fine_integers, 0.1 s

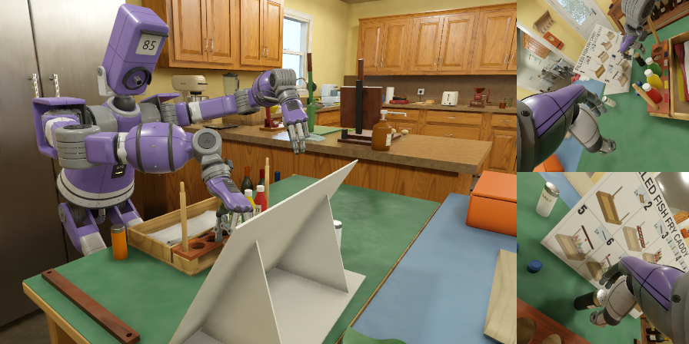R 711 -130 82, 0 -26 -97, 100 0 0, 54, tips 15 12 124, 23 81 126, 6 81 125, -10 40 66. L 650 226 234, 15 15 -98, -71 70 0, 54, tips 15 -12 124, 24 -81 126, 7 -82 125, -10 -41 66. Base. Camera 1182 -631 424, -60 76 -26, 78 62 1
71086,-12967,8211,20828,20804,-2767,5427,1480,1201,12393,2338,8128,12557,614,8129,12522,-980,3992,6612,65026,22588,23432,-11340,27170,1235,5430,1505,-1209,12440,2381,-8117,12553,674,-8161,12511,-980,-4052,6585,0,0,0

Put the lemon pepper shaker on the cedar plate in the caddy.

71092,-12984,8227,20848,20790,-2607,5405,1484,1192,12393,2335,8087,12481,611,8135,12517,-979,3992,6622,65031,22563,23445,-11340,27170,1236,5385,1526,-1241,12457,2380,-8137,12554,670,-8131,12547,-986,-4094,6565,5,-1,0
